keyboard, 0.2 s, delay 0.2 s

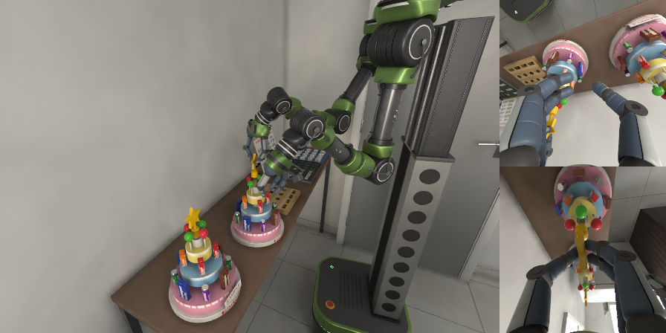R 2 357 829, -15 97 -21, 87 3 -49, 5, tips 0 -11 145, 12 10 147, -12 12 146. L 45 382 636, -21 94 27, -79 0 -62, 27, tips 0 23 145, 12 -22 147, -12 -21 147. Base. Camera 1514, -2 42 91, 100 5 0

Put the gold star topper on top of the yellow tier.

R> f7 s1 x5 L> x1
